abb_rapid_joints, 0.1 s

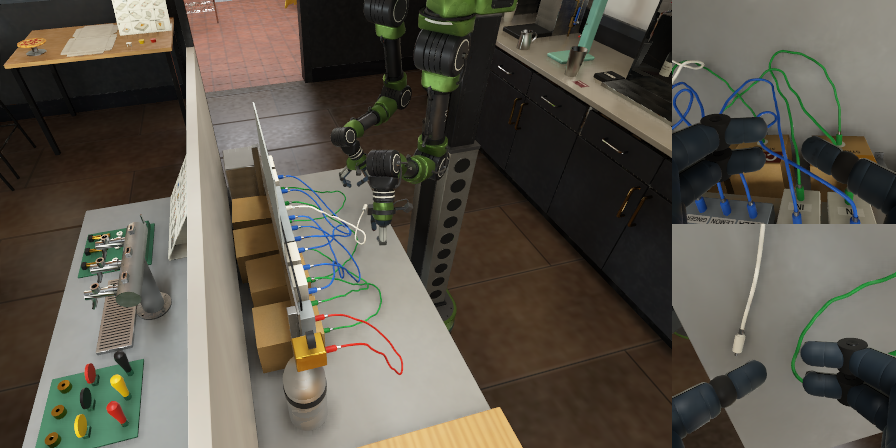R joints -35 -22 112 24 -112 47, 236 -79 164, 13 -1 -99, 98 -15 13, 22, tips 0 -20 130, 12 19 130, -12 19 130. L joints 38 -11 135 -18 -99 -146, 310 417 351, 0 -18 -98, 20 96 -18, 23, tips 0 20 130, 12 -19 130, -12 -19 131. Torso joints 816. Base. Camera 658 1299 1229, -18 -73 -66, -97 26 -2
T_ROB_R: MoveAbsJ [-34.6,-22.1,111.5,23.5,-112.0,47.4], vmax, fine, tool0;
T_ROB_R: g_MoveTo 22.5;
T_ROB_R: Set_thumb [0.0,-20.2,129.6];
T_ROB_R: Set_index [11.5,19.3,130.4];
T_ROB_R: Set_middle [-11.5,19.4,130.3];
T_ROB_L: MoveAbsJ [38.0,-10.6,134.7,-17.7,-99.1,-145.6], vmax, fine, tool0;
T_ROB_L: g_MoveTo 22.5;
T_ROB_L: Set_thumb [0.0,20.4,129.7];
T_ROB_L: Set_index [11.5,-19.2,130.4];
T_ROB_L: Set_middle [-11.5,-19.2,130.5];
Set_torso [816.1];
Set_base [0.0,0.0,0.0];

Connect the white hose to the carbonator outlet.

T_ROB_R: MoveAbsJ [-28.5,-25.2,107.5,28.9,-109.7,54.6], vmax, fine, tool0;
T_ROB_R: g_MoveTo 22.4;
T_ROB_R: Set_thumb [0.0,-20.9,129.4];
T_ROB_R: Set_index [11.5,19.5,130.4];
T_ROB_R: Set_middle [-11.5,19.1,130.3];
T_ROB_L: g_MoveTo 22.4;
T_ROB_L: Set_thumb [0.0,20.6,129.6];
T_ROB_L: Set_index [11.5,-19.5,130.4];
T_ROB_L: Set_middle [-11.5,-19.0,130.4];
Set_base [-0.1,0.0,0.0];
